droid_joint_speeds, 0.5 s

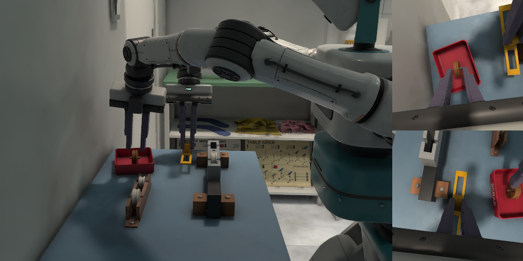R joints 108 50 -106 102 118 -69 -47, 458 -151 826, -2 39 -92, 100 5 0, 14. L joints 111 -2 -115 54 -52 65 -39, 584 -78 848, 13 -29 -95, -99 -7 -12, 25. Torso joints 196. Camera 354 884 1188, 7 -95 -29, -100 -8 1

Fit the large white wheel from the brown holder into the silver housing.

[0.00, 0.00, 0.00, 0.00, 0.00, 0.00, 0.00, 1.00, 0.23, 0.37, -0.12, 0.39, 0.04, 0.23, -0.05, 0.69, 0.002]
